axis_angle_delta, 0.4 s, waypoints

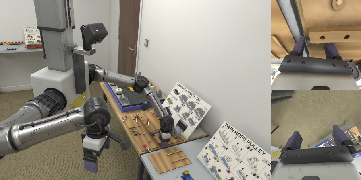R 406 -448 437, 0 0 -100, 0 -100 0, 94. L 619 163 14, 0 0 -100, -40 92 0, 62. Base. Camera 602 -872 932, -18 87 -46, 97 23 7

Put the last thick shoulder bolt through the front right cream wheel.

right position: 0.0 0.0 0.0
left position: 0.0 0.0 0.0; gripper: 3.8
base: 0.0 0.0 0.0
